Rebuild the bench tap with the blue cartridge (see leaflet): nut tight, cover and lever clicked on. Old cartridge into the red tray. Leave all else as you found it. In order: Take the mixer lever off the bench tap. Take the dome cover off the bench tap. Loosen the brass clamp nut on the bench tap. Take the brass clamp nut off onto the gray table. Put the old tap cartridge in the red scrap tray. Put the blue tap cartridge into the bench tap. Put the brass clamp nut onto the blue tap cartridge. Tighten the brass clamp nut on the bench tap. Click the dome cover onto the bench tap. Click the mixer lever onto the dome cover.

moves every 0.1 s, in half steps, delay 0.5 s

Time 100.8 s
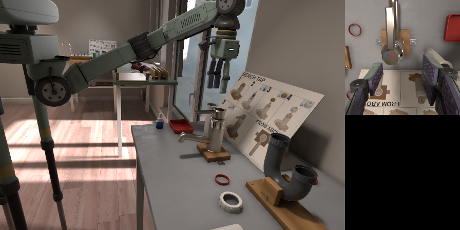C521 R539539419500600500471500596053e469514464

R500520500
R500510500
hold
hold
R500500500500500500460
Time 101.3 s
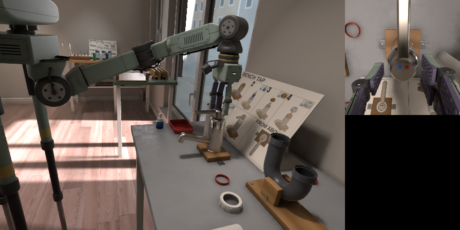C521 R542556414500600500471500596054e471521465

R500500500500500500460
R500500500500500500460
R500498500500500500460
R500500500500500500460
hold
hold
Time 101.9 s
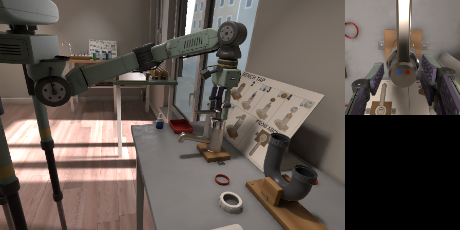C521 R542558414500600500471500596049e471522465

hold
hold
hold
hold
hold
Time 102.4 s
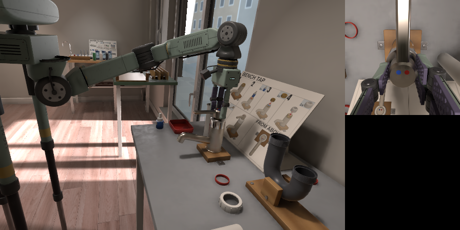C521 R541558415500600500471500596037e471522466

R500484498
R500468498
R498456500
R494458503
R481474510
R464500518e476492539
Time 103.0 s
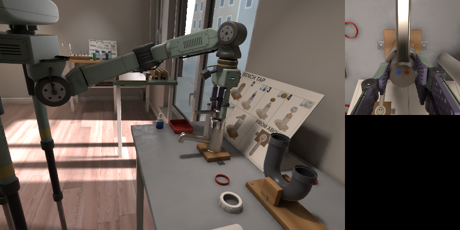C521 R541557415500600500471500596036e471522465

R445534525
R431566530500500500500
R427588533
R424600535
R425602533
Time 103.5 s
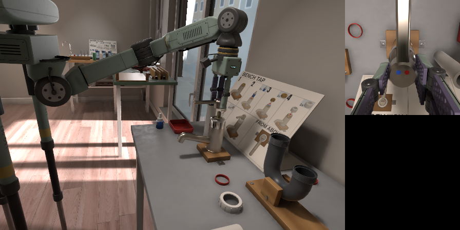C521 R539549416500600500471500596036e468517467

R425602533
R437594528
R452578522
R469562514
R485548506
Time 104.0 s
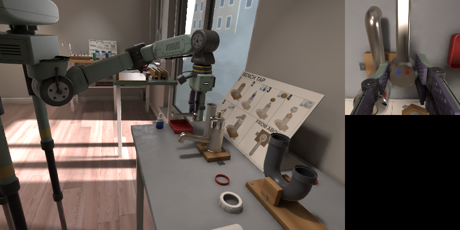C521 R520570424501600500471500596036e456528490

R494532503
R498518500
R500508500
R500502500
hold
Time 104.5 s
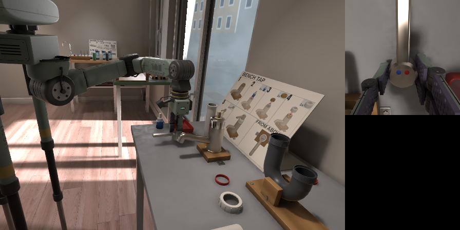C521 R507592430501600500471500596036e448538499

hold
R500502500500500500518
R500498500
R500480500
R500458500
R504432498
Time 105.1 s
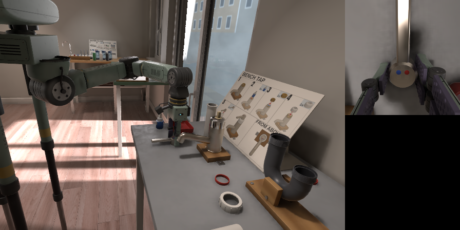C521 R506595430500600500471500596036e448539500

R511410495500500500514
R533396486
R555398475
R580414464
R597432456
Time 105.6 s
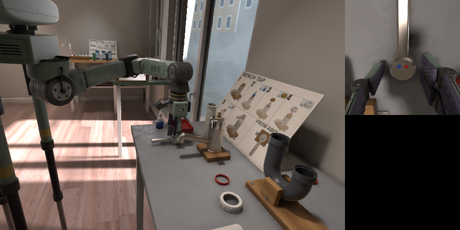C521 R506587430500600500471500596055e448535499

R603450453
R597466456
R577490467
R556514477
R531534488
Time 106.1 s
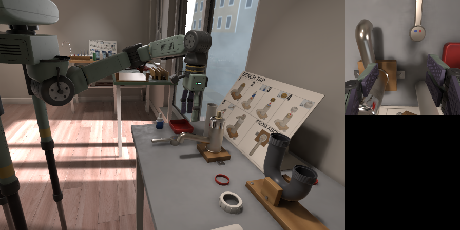C521 R524562422500600500471500596069e460523483

R510542497
R500534502
R500522502500500500460
R500512500500500500460
R500504500500500500460
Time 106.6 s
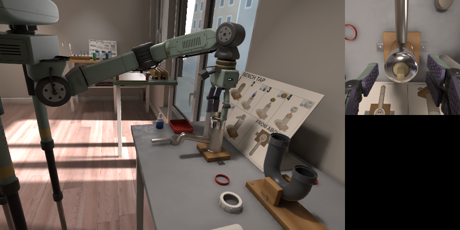C521 R541560414500600500471500596069e471523466

R500500500500500500460
R500500500500500500460
R502500498500500500490
R502500498500500500490
R500500498500500500490
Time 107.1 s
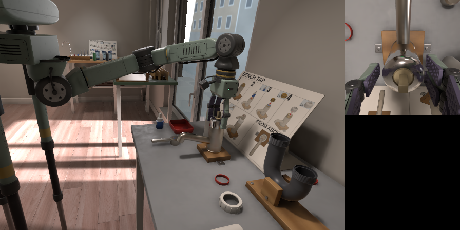C521 R541566415500600500471500596054e471525468

hold
hold
R500482498
R502462498
R500442500
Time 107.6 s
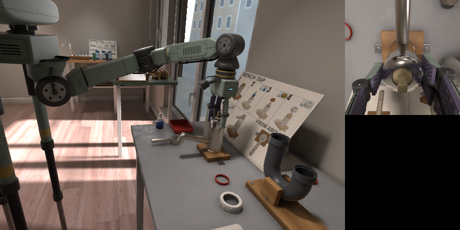C521 R541566415500600500471500596052e471525468

R500436500
R498438498
R493446491
R483474478
R471506463
